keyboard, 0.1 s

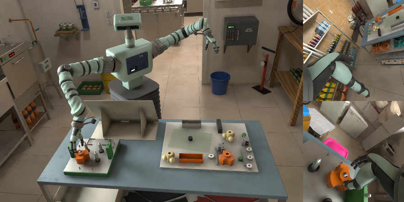R -469 883 994, 1 100 0, -38 1 -92, 46, tips 12 10 105, 20 69 105, 5 68 105. L 380 673 1723, 0 100 0, -60 0 80, 81, tips 13 10 103, 18 -89 104, 3 -89 105. Base. Camera 1003, -5 53 85, 100 9 0

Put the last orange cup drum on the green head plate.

R> r11
